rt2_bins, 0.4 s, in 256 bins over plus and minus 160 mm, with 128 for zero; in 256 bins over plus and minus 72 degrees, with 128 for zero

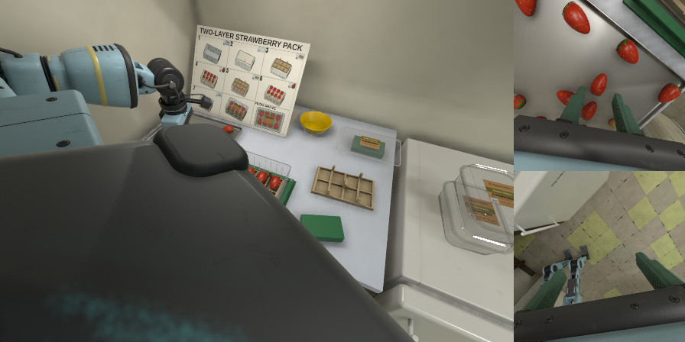R 331 -373 200, 0 0 -100, 0 -100 0, 110. L 256 602 64, 0 0 -100, -66 -75 -1, 42. Base. Head 53 50. Camera 125 62 526, 39 52 -76, 80 -60 0

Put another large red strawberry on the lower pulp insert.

0 128 128 128 128 128 128 0 130 128 109 128 128 110 164 128 128 128 128 128
